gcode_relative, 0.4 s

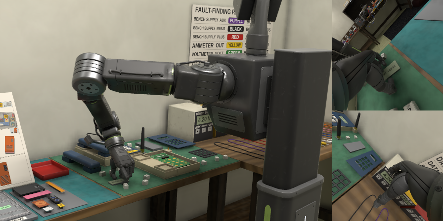R 427 -279 168, 0 0 -100, 98 17 0, 81, tips 13 -10 103, 18 89 104, 3 90 105, -11 90 102, -24 88 86. L 330 290 -2, 0 0 -100, 99 -11 0, 24, tips 13 -14 91, 13 -65 91, 5 -37 63, -8 -34 56, -18 -33 50. Base. Camera -717 1120 526, 70 -68 -21, -69 -72 5

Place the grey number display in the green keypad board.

T2 G91 G1 X0.0 Y0.0 Z0.0 A0.0 B0.0 C0.0 S16.9
T2 M100 (thumb) 0.5 -5.0 0.1
T2 M100 (index) 0.6 6.2 0.5
